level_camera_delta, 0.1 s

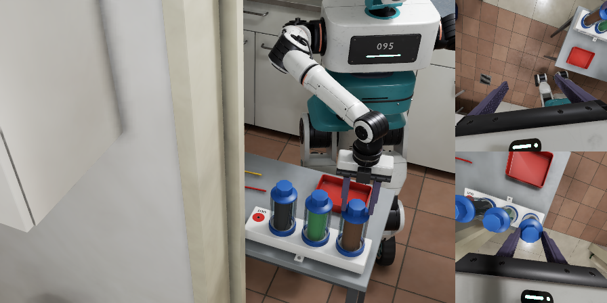R 306 1049 1018, 0 100 0, 97 0 -24, 56. L 675 847 1235, 0 100 0, -100 0 -3, 128. Base. Camera 1248, -2 64 77, 100 3 0

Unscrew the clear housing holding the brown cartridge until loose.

R500500500500551500500 L500500500 B500500500
